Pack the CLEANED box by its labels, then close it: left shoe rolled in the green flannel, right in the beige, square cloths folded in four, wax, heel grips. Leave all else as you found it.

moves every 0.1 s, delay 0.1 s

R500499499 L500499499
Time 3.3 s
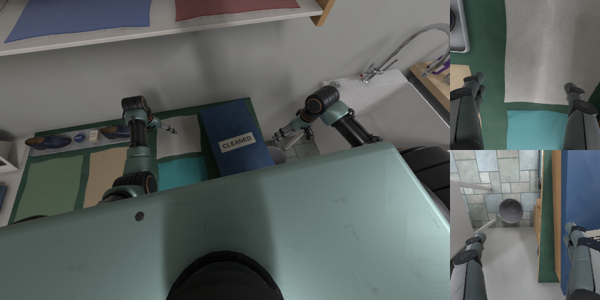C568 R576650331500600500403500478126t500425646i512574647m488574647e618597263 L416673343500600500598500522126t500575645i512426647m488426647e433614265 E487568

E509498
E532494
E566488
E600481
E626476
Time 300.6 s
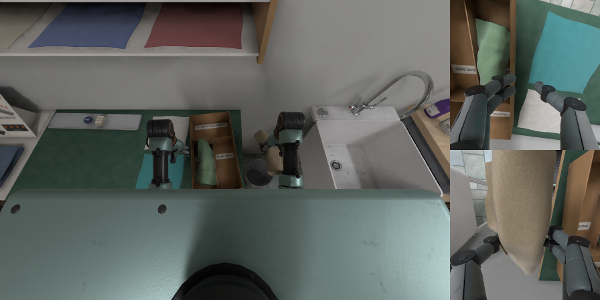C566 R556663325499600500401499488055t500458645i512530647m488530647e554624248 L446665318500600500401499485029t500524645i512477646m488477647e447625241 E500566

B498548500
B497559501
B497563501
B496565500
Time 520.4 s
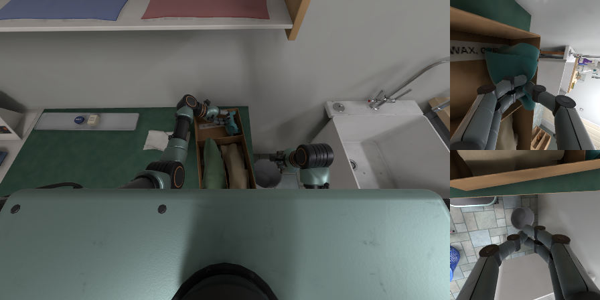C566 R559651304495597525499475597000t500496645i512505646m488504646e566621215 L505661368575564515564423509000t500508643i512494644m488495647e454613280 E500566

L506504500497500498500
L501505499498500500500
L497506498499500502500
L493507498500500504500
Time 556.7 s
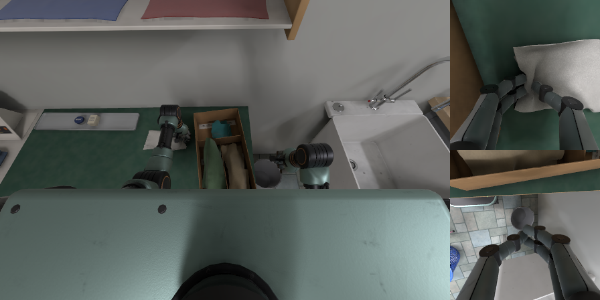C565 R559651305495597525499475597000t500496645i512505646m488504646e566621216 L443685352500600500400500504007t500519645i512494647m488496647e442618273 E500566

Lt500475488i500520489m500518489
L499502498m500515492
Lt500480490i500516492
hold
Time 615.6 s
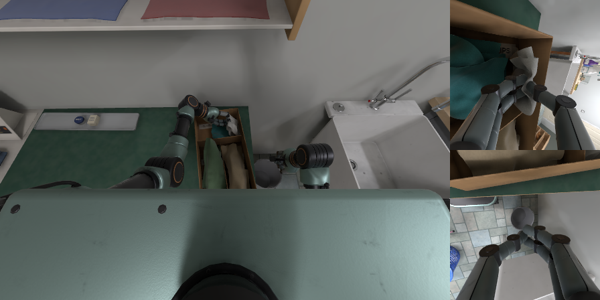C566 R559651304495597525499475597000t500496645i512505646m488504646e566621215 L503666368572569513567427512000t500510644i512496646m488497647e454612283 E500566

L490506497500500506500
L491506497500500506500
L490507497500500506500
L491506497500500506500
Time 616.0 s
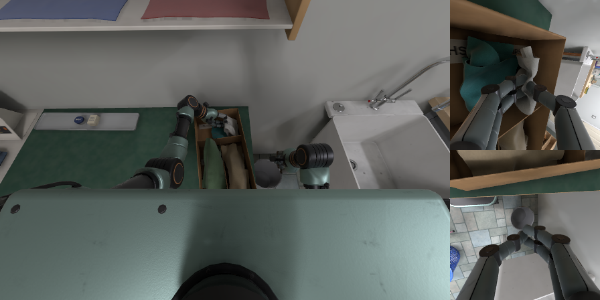C566 R559651304495597525499475597000t500496645i512505646m488504646e566621215 L499669368565575513574433512000t500510644i512496647m488497647e454612282 E500566

L490507497500500506500
L490506497500500506500
L490506497500500506500
L490506497500500506500
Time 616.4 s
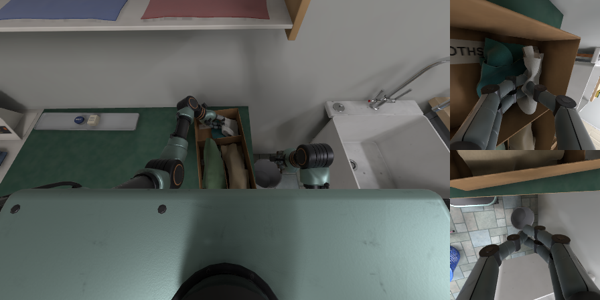C566 R559651304495597525499475597000t500496645i512505646m488504646e566621215 L495672367559580513579440512000t500510644i512496647m488497647e454613281 E500566

L490507497501500506500
L490506497501500506500
L491506498501500506500
L491505498500500506500
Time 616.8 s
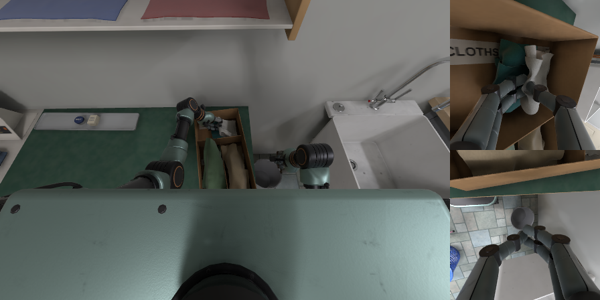C566 R559651304495597525499475597000t500496645i512505646m488504646e566621215 L491675366552584513584447512000t500510644i512496647m488497647e454613280 E500566

L491506497500499505500
L492505497500499505500
L493504498
L496502498501500503500
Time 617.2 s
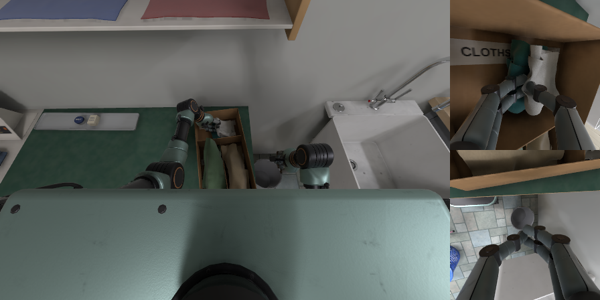C566 R559651304495597525499475597000t500496645i512505646m488504646e566621215 L487678365546588514587453513000t500510644i512496647m488497647e454614279 E500566

hold
hold
hold
hold
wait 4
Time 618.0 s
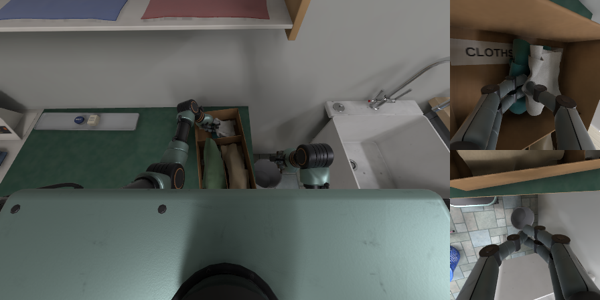C566 R559651304495597525499475597000t500496645i512505646m488504646e566621215 L487679365544589514588454512000t500510644i512496647m488497647e454614278 E500566

hold
hold
hold
hold
L499499499
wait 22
Lt500479488i500519490m500520489
L499500499t500487493i500509494m500510494
L498499499t500503499i500493499m500492499
Lt500513501i500482500m500482500
L498497499t500516502i500481501m500480500
L499497499
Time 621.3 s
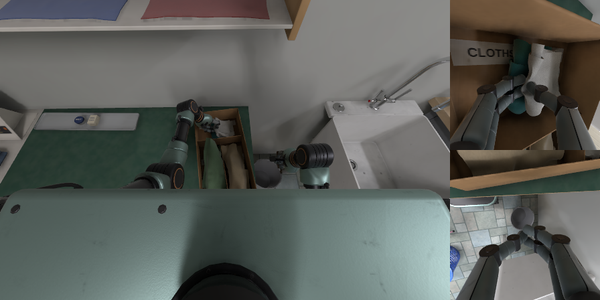C566 R559651304495597525499475597000t500496645i512505646m488504646e566621215 L486679365544589514588454512006t500513644i512490646m488490646e454614278 E500566

Lt500505501i500494500m500494500
hold
hold
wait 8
L499497499
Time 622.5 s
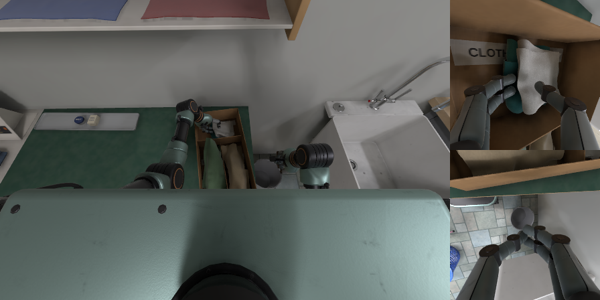C566 R559651304495597525499475597000t500496645i512505646m488504646e566621215 L486678365544589514588454512031t500525646i512477646m488477646e454614278 E500566

L498495499
L498492498
L498490498499500501500
L497486498
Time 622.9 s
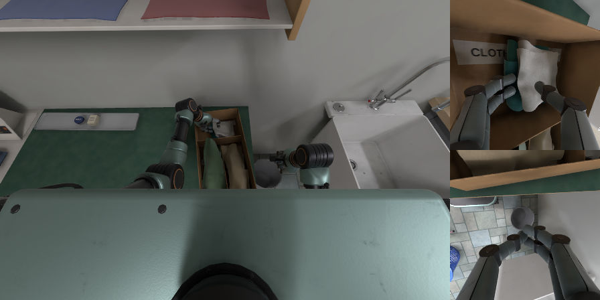C566 R559651304495597525499475597000t500496645i512505646m488504646e566621215 L485676365544589514588454512031t500525646i512477646m488477646e454615278 E500566

L496484498500500502500
L495482497
L495480497500500501500
L493477497500500501500
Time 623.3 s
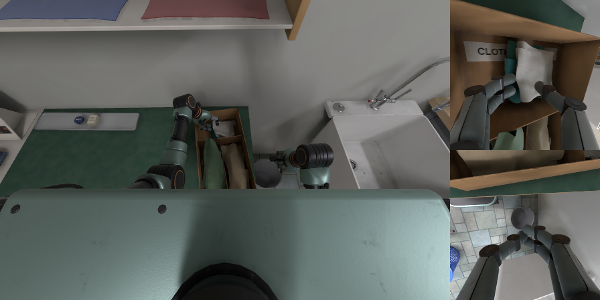C566 R559651304495597525499475597000t500496645i512505646m488504646e566621215 L484670364542590514589456513031t500525646i512477646m488477646e454615277 E500566

L492475497500500502500
L492475497
L492474498500500501500
L492477497
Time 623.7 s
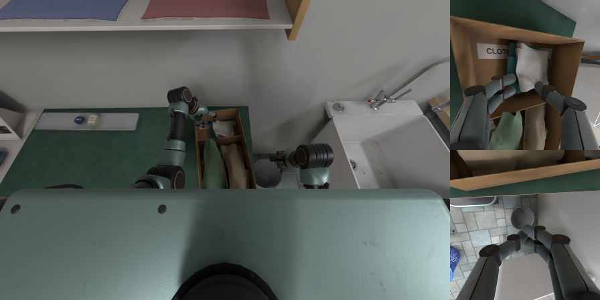C566 R559651304495597525499475597000t500496645i512505646m488504646e566621215 L481660364540591514590458513031t500525646i512477646m488477646e454615276 E500566

L493479498500500501500
L495484498
L497488498
L498493498
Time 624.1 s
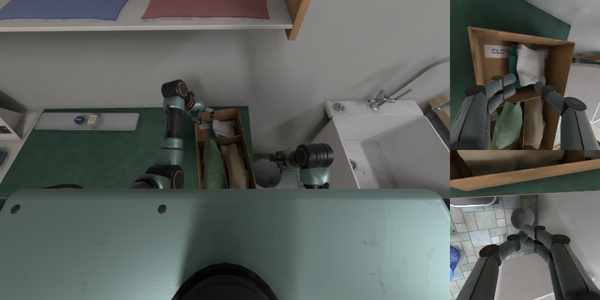C566 R559651304495597525499475597000t500496645i512505646m488504646e566621215 L478652363539591514590459513031t500525646i512477646m488477646e454615277 E500566

hold
hold
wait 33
B500503500
B500508500
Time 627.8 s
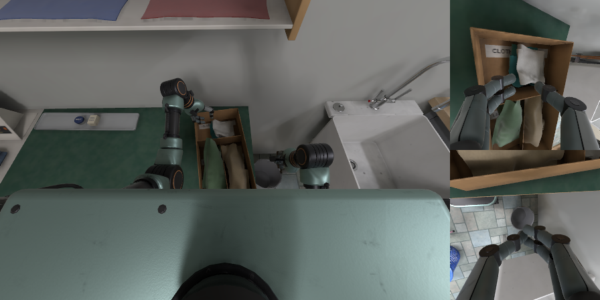C566 R559651304495597525499475597000t500496645i512505646m488504646e566621215 L478651363539591514590459513031t500525646i512477646m488477646e453615277 E500566

B500515500
B501522500
B501528500
B501534500
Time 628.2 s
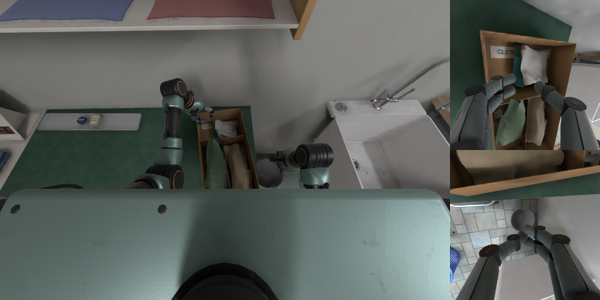C566 R558651304494597525499475597000t500496645i512505646m488504646e565621215 L477651363539591514591460513031t500525646i512477646m488477646e452615277 E500566

B501539500
B501544500
B501550500
B501554500
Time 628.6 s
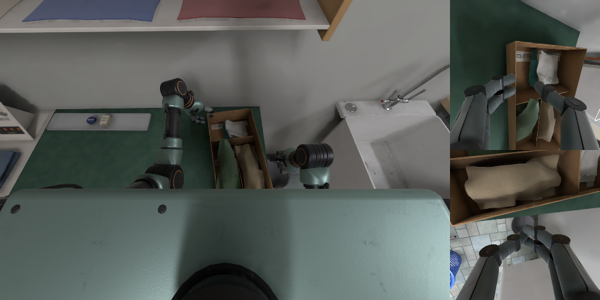C566 R559651304495597525499475597000t500496645i512505646m488504646e566621215 L478651363539591514591459513031t500525646i512477646m488477646e453615277 E500566

B501559500
B501562500
B501568500
B502569500
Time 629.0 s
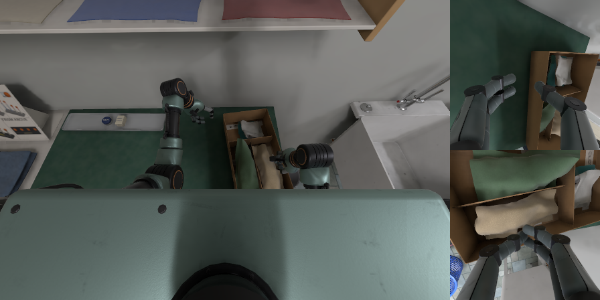C566 R559651304494597525499475597000t500496645i512505646m488504646e565621215 L477651363539591514591459513031t500525646i512477646m488477646e452615277 E500566

B502572500
B502576500
B501576500
B502578500
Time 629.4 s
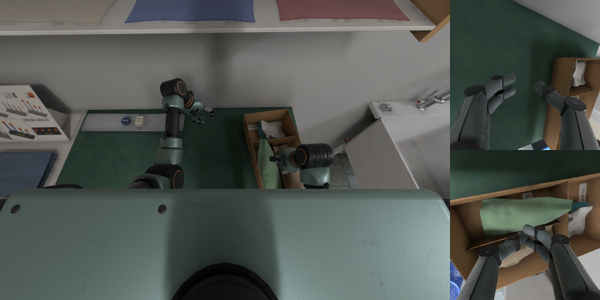C566 R559651304495597525499475597000t500496645i512505646m488504646e566621215 L478651363539591514590459513031t500525646i512477646m488477646e453615277 E500566

B502579500
B502578500
B501577500
B501578500
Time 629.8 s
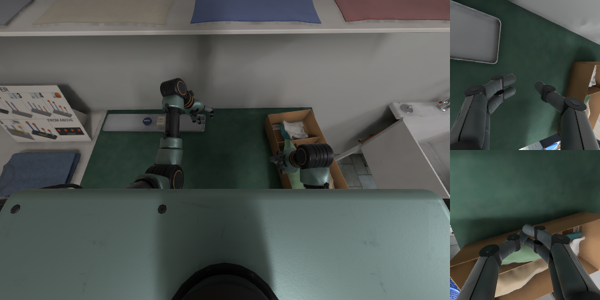C566 R559650304495597525499475597000t500496645i512505646m488504646e567621215 L478651363539591514590459513031t500525646i512477646m488477646e454615277 E500566

B502575500
B502574501
B502571500
B501568500
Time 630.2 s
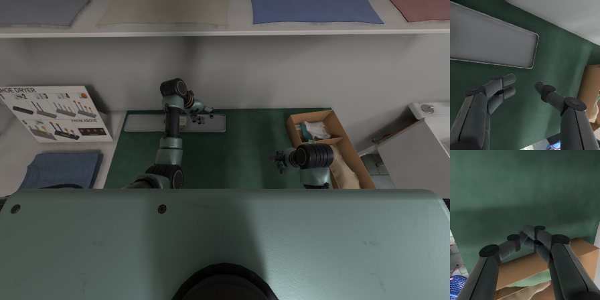C566 R559650304495597525499475597000t500496645i512505646m488504646e566621215 L478651363539591514590459513031t500525646i512477646m488477646e454615277 E500566

B501564500
B501560500
B501556500
B501550500
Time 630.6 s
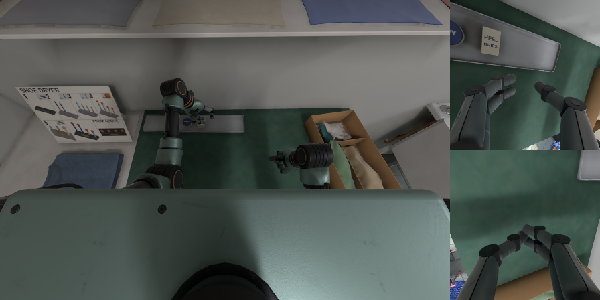C566 R559651304495597525499475597000t500496645i512505646m488504646e566621215 L478651363539591514590459513031t500525646i512477646m488477646e454615277 E500566

B501546500
B501541500
B501534500
B501528500
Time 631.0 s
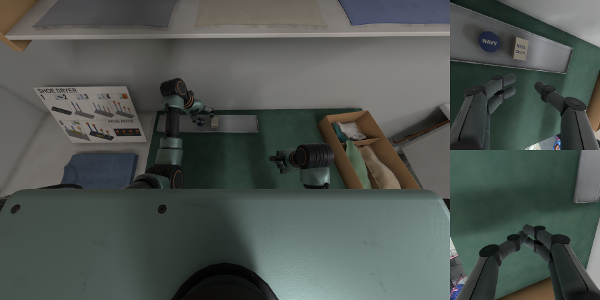C566 R559650304495597525499475597000t500496645i512505646m488504646e567621215 L478651363539591514590459513031t500525646i512477646m488477646e454615277 E500566

L502499499 B501522500
B500517500
B500510500
hold
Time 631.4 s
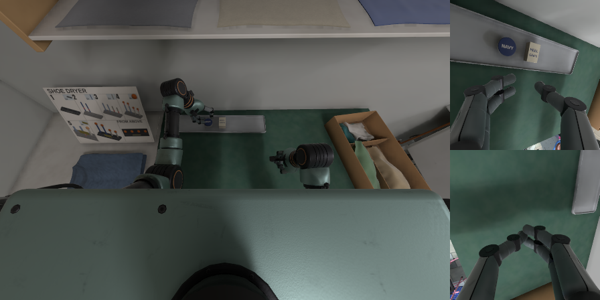C566 R559650304495597525499475597000t500496645i512505646m488504646e567621215 L478652363539591514590459513031t500525646i512477646m488477646e454615277 E500566

hold
hold
hold
hold
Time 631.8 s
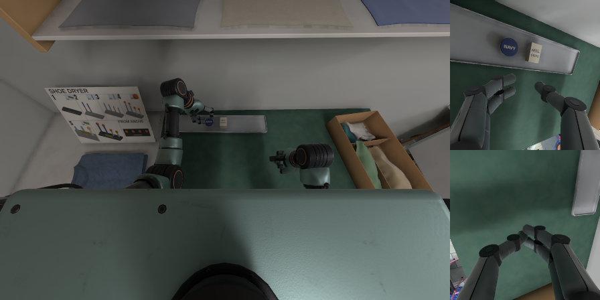C566 R559651304495597525499475597000t500496645i512505646m488504646e566621215 L478651363539591514590459513031t500525646i512477646m488477646e453615277 E500566

hold
hold
hold
hold
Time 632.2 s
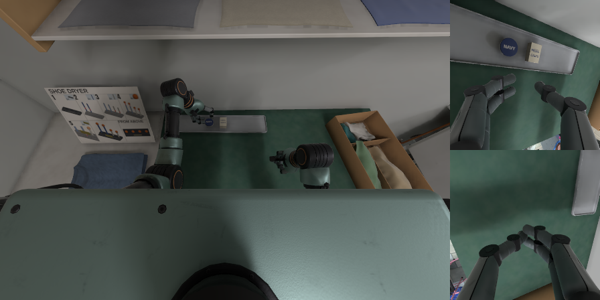C566 R559651304495597525499475597000t500496645i512505646m488504646e566621215 L478651363539591514590459513031t500525646i512477646m488477646e453615277 E500566

hold
R500500499 L500500499
R499505499e500506501 L499505499e500505501
R499513499e500514501 L500513499e500514501
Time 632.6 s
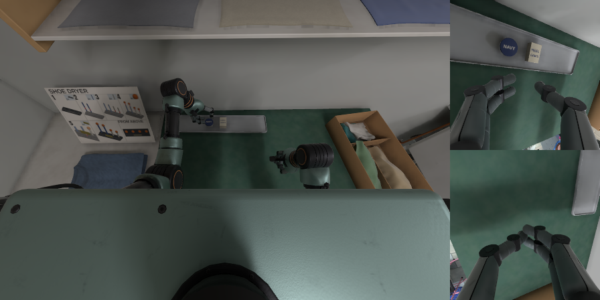C566 R559651304495597525499475597000t500496645i512505646m488504646e566621215 L478652363539591514590459513031t500525646i512477646m488477646e453615277 E500566

R500521499e499521500 L500521499e500521500
R500526499e500523499 L500525499e500523500
R500526499e499522499 L500526499e499523500
R500523499e500522500 L499523499e499522500
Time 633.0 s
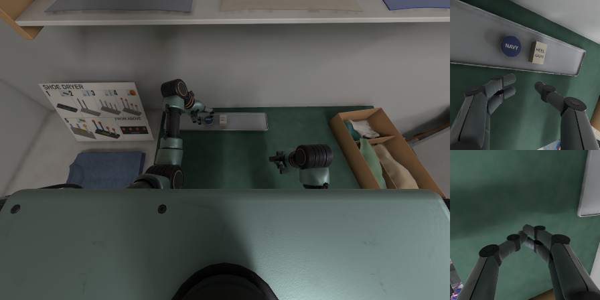C566 R559652304495597525499475597000t500496645i512505646m488504646e566620215 L478652363539591514590459513031t500525646i512477646m488477646e453615277 E500566

R500518499e500523502 L499518499e500522501
R500510499e501519503 L499509499e500517502
hold
hold
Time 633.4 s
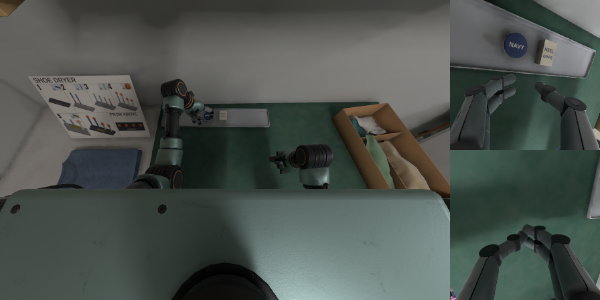C566 R559651304495597525499475597000t500496645i512505646m488504646e566620215 L478652363539591514590459513031t500525646i512477646m488477646e453615277 E500566

hold
hold
L500500499
hold
hold
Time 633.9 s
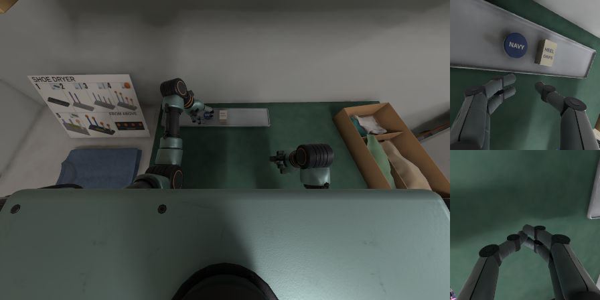C566 R559651304495597525499475597000t500496645i512505646m488504646e566620215 L478651363539591514590459513031t500525646i512477646m488477646e453615277 E500566

hold
R499499499
hold
hold
hold
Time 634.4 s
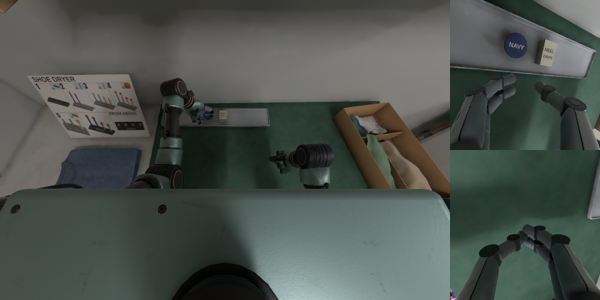C566 R559651304495597525499475597000t500496645i512505646m488504646e566621215 L478651363539591514590459513031t500525646i512477646m488477646e453615277 E500566

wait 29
R499499502t500501500i500499500m500499500 L500499500501502501500t500506500i500494500m500494500
R498499506499500501500t500489502i500511502m500511502 L500499502501505501500t500514500i500486500m500486500
R496499510499500502500t500472502i500524502m500523502 L500500504501509502500t500515500i500485500m500485500
R495499514499499502500t500468500i500536500m500536500 L499500505502512503500
R493500518498499503500t500475499 L499500506503515504500
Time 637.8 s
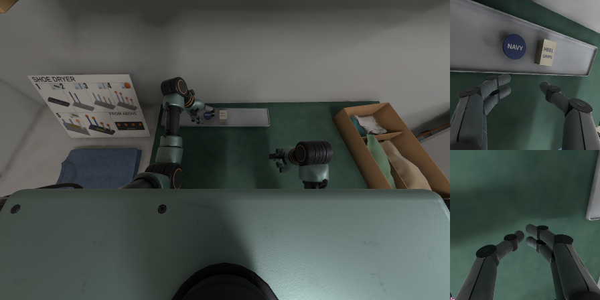C566 R558650307494597524500476597011t500485647i512514648m488513648e566622219 L478652364538591513592461506052t500536646i512466647m488466647e453614279 E500566

R492499521498499503500t500483498i500518498m500519498 L499500507503516504500
R492499521498500503500i500508499m500509499 L499500508503517504500
R491499521498500503500 L499500508503518504500
R491499521498499503500 L499500508503518505500
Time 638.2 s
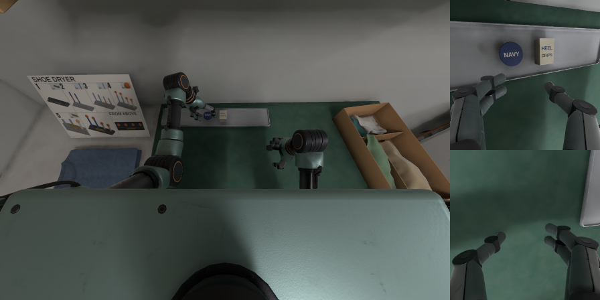C566 R555651315490597521499479598067t500458646i512542646m488541647e563624229 L478652367536593508593466484062t500540646i512461646m488461646e453611284 E500566

R491499522498499503500 L499500508503518505500
R492499522498499503500 L499500508503518504500
R492499522498499503500 L499500508503518504500
R492498522498499504500 L499500508504518505500
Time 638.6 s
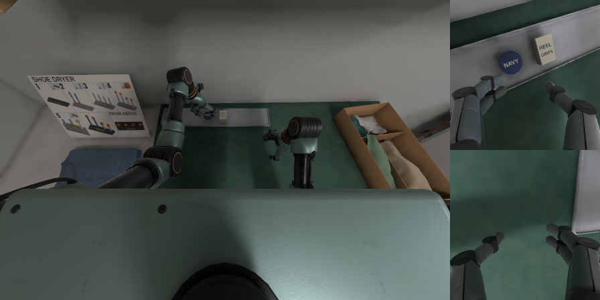C566 R552651324485597517499482598070t500456645i512543646m488543647e560625240 L477653370531595503587473459062t500540646i512461646m488461646e454607290 E500566

R491499521498500504500 L500500507504517505500
R491499520498500504500 L500501506503518504500
R489499520499500504500 L500502505503518504500
R489500519499499504500 L499502504503518504500
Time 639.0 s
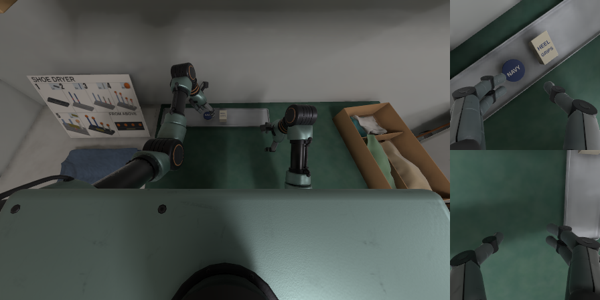C566 R548651333480597514499486599070t500456645i512543646m488543647e559624251 L477653374525597500575480437062t500540646i512461646m488461646e455602294 E500566

R488500519498499504500 L500502503503518504500
R488500519498499504500 L500502503503518504500
R488500518498500504500 L501503503503518504500
R488500518498500504500 L501503503503518505500
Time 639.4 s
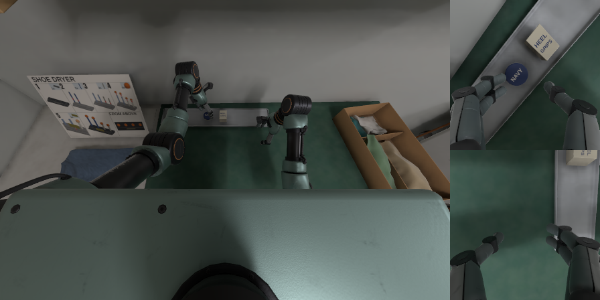C566 R543651341474596511499488599070t500456645i512543646m488543647e558622260 L477655375519598498558487419062t500540646i512461646m488461646e456599297 E500566

R487499519499500504500 L501503502503518505500
R487499519499500504500 L500503502503518504500
R488500518498500504500 L500503502503518504500
R488500517498499504500 L500503502503518504500
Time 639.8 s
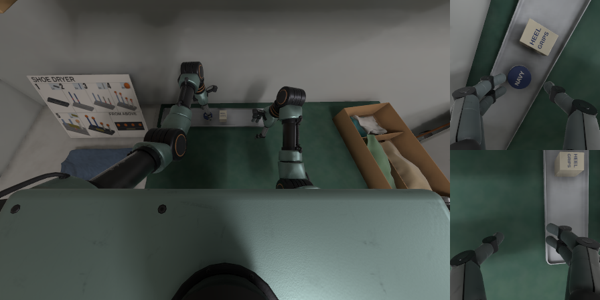C566 R538651349469595508500491600070t500456645i512543646m488543647e556620268 L477657377513599498535493407062t500540646i512461646m488461646e458596299 E500566

R488500517499499504500 L501503502502518504500
R489499516499500504500 L501502502502516504500
R491499514499500504500 L500501502502513503500
R493499510499500503500 L500501500502510502500
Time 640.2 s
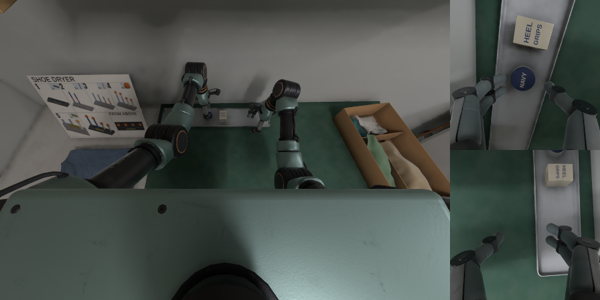C566 R533652356464593505499494600070t500456645i512543646m488543647e555616275 L477658378506600499512498401062t500540646i512461646m488461646e460594301 E500566

R495500506 L500501500501507502500
L500500499501504501500
R499499500
hold
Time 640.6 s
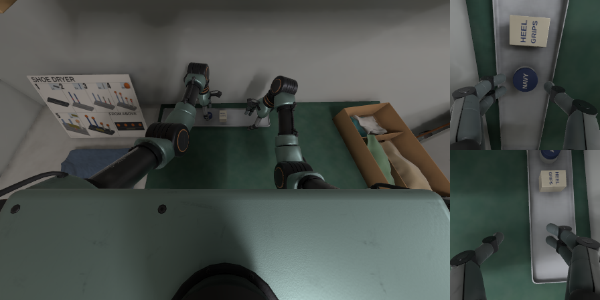C566 R531652360461592504499495600070t500456645i512543646m488543647e555615279 L477659379504600500501500400062t500540646i512461646m488461646e460593301 E500566

hold
L500501499
L500504499
L499507498500500501500
